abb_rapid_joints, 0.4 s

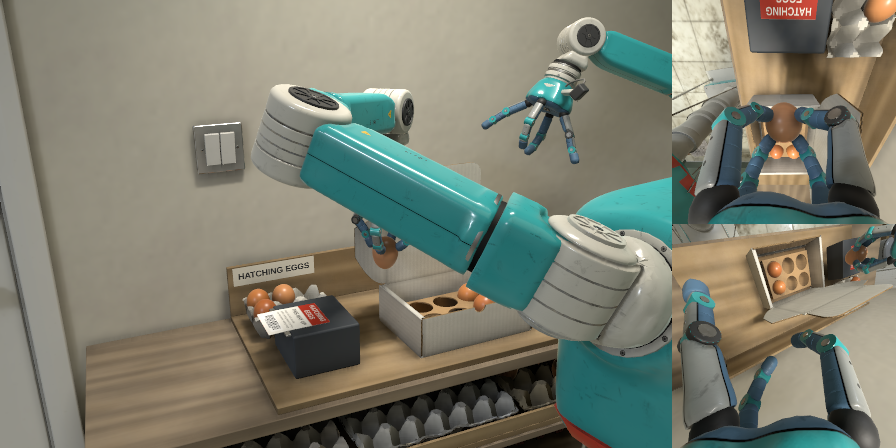R joints 96 57 -57 88 117 -85 35, 489 -130 1169, 6 49 -87, 91 33 25, 126, tips 0 -90 114, 20 0 123, 0 92 112, -20 0 123. L joints 107 59 -88 98 -68 86 96, 465 203 1052, 0 1 -100, 80 60 1, 33, tips 0 24 122, 24 0 122, 0 -22 121, -22 0 121. Torso joints 415. Camera -304 722 1387, 83 -46 -31, -49 -87 -3
T_ROB_R: MoveAbsJ [96.1,57.3,-56.7,87.6,117.2,-85.5,34.6], vmax, fine, tool0;
T_ROB_R: g_MoveTo 126.1;
T_ROB_R: Set_thumb [0.0,-90.4,113.5];
T_ROB_R: Set_index [19.6,0.0,123.0];
T_ROB_R: Set_middle [0.0,91.9,111.6];
T_ROB_R: Set_ring [-20.1,0.0,123.2];
T_ROB_L: MoveAbsJ [107.3,59.4,-88.0,98.2,-68.1,86.2,95.6], vmax, fine, tool0;
T_ROB_L: g_MoveTo 33.5;
T_ROB_L: Set_thumb [0.0,24.4,121.7];
T_ROB_L: Set_index [24.3,0.0,121.6];
T_ROB_L: Set_middle [0.0,-22.5,121.4];
T_ROB_L: Set_ring [-22.2,0.0,121.1];
Set_torso [415.1];

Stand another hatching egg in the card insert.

T_ROB_R: MoveAbsJ [96.0,57.3,-56.7,87.7,117.2,-85.5,34.6], vmax, fine, tool0;
T_ROB_R: Set_thumb [0.0,-90.8,113.8];
T_ROB_R: Set_index [20.4,0.0,123.3];
T_ROB_R: Set_middle [0.0,91.7,111.7];
T_ROB_R: Set_ring [-20.2,0.0,123.2];
T_ROB_L: MoveAbsJ [107.4,47.9,-87.9,101.2,-69.5,81.0,109.7], vmax, fine, tool0;
T_ROB_L: g_MoveTo 18.5;
T_ROB_L: Set_thumb [0.0,18.3,119.3];
T_ROB_L: Set_index [11.9,0.0,116.7];
T_ROB_L: Set_middle [0.0,-12.1,116.8];
T_ROB_L: Set_ring [-12.0,0.0,116.8];
